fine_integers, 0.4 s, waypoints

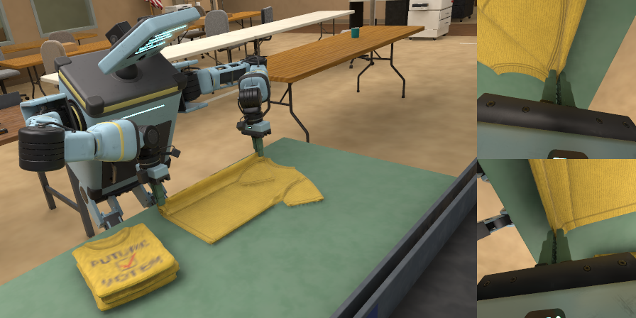R 330 -78 846, 10 0 -100, 100 1 10, 3. L 324 358 846, 9 1 -100, -100 0 -9, 4. Base. Camera 1345 -589 1453, -70 58 -41, 67 74 -10
33016,-7823,84636,21561,21883,1099,344,32418,35838,84622,-21766,21668,-920,400,0,0,0

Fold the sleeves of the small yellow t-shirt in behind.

31529,-7816,82723,21718,22060,718,352,30985,35832,82707,-21936,21854,-585,435,-3,3,0
